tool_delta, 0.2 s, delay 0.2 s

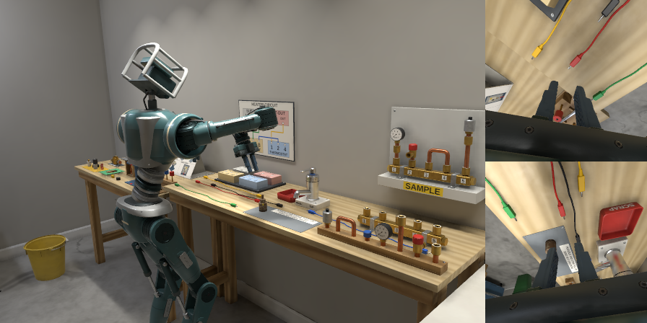R 29 439 1793, 29 91 -31, 78 -3 63, 26. L -273 455 2149, -7 97 22, -41 17 -90, 25. Base. Camera 594, -1 22 98, 100 4 0

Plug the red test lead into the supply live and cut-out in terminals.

R507503531499483498500 L508507524502475523500 B500500500
